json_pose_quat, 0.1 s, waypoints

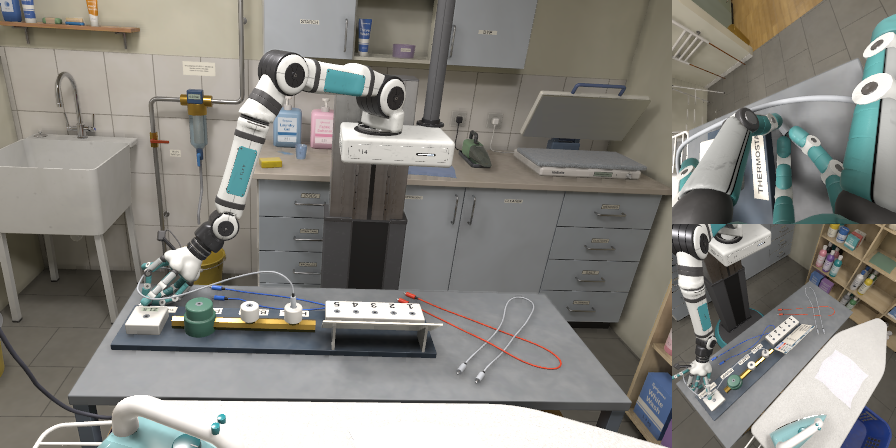R 464 -581 22, 32 -67 -67, -13 67 -73, 16, tips 0 -17 147, 113 -37 129, 10 9 145, -10 14 147, -113 -36 129. Base. Camera 1527 -186 706, -91 5 -40, 3 100 6
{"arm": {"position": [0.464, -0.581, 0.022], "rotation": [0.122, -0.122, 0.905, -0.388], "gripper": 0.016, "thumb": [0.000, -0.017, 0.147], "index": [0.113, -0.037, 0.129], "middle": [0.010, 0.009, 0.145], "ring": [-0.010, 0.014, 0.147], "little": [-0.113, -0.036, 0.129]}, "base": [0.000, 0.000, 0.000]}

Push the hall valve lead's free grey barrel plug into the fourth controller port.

{"arm": {"position": [0.465, -0.580, 0.017], "rotation": [0.124, -0.122, 0.905, -0.389], "gripper": 0.009, "thumb": [0.000, -0.013, 0.147], "middle": [0.006, 0.009, 0.146], "ring": [-0.007, 0.010, 0.147]}}
